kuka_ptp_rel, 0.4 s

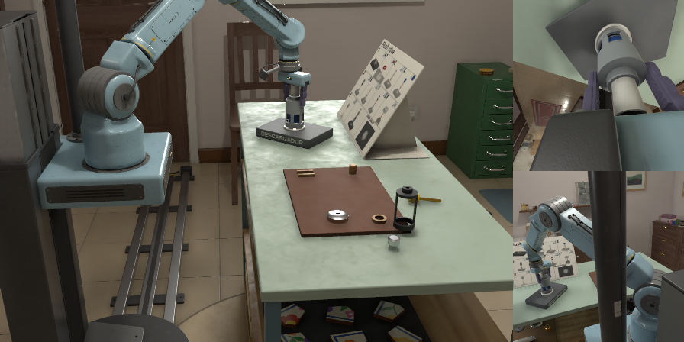R joints -48 50 -18 81 1 62 -31, 537 366 122, -1 0 -100, 63 -77 0, 57. Torso joints 537. Base. Camera 328 -1369 612, 6 92 -39, 100 -7 -1

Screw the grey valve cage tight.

PTP_REL {A1 -4.78, A2 5.43, A3 -12.85, A4 -5.98, A5 9.91, A6 7.48, A7 35.44}
GRIP(49.0)
SET_torso({t1 1.0})
